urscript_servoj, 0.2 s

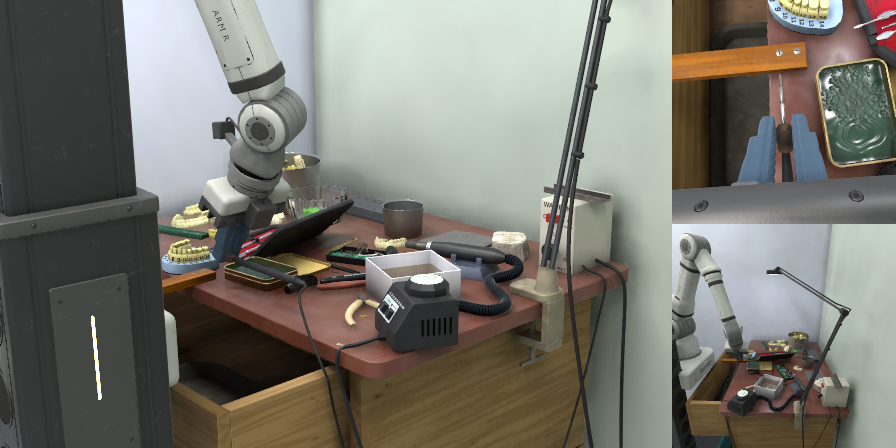R joints 108 20 140 42 42 27, 65 -304 64, 49 6 -87, 13 -99 0, 12. Torso joints 421. Base. Camera -1098 339 469, 78 -56 -27, -58 -81 -2
servoj([1.8857, 0.3501, 2.4446, 0.7315, 0.7274, 0.4798])
rq_move(227)
set_torso([0.421])
set_base([0.000, 0.000, 0.0000])

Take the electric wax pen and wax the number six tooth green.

servoj([1.8259, 0.2217, 2.4199, 0.5733, 0.7479, 0.7231])
rq_move(255)
